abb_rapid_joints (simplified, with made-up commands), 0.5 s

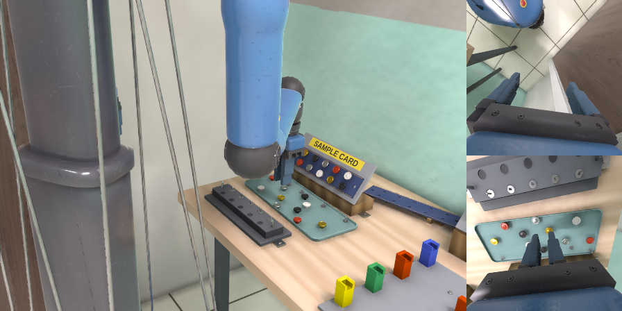R joints -6 -4 105 0 -101 41, 408 -181 77, 0 0 -100, 57 82 0, 19. L joints 24 -5 116 0 -112 -26, 372 341 137, 0 0 -100, 5 100 0, 94. Torso joints 736. Base. Camera -652 -490 617, 84 36 -40, 40 -92 2
T_ROB_R: MoveAbsJ [-5.9,-3.9,105.1,0.0,-101.3,40.9], v10, fine, tool0;
T_ROB_R: g_MoveTo 18.5;
T_ROB_L: MoveAbsJ [23.5,-4.5,116.4,0.3,-111.8,-26.2], v10, fine, tool0;
T_ROB_L: g_MoveTo 94.0;
Set_torso [736.3];
Set_base [0.0,0.0,0.0];

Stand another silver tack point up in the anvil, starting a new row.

T_ROB_R: MoveAbsJ [-6.1,11.6,84.0,0.1,-95.5,41.0], v300, fine, tool0;
T_ROB_L: MoveAbsJ [23.6,-4.6,116.5,0.3,-111.9,-26.2], v10, fine, tool0;
Set_base [-0.1,0.0,0.0];
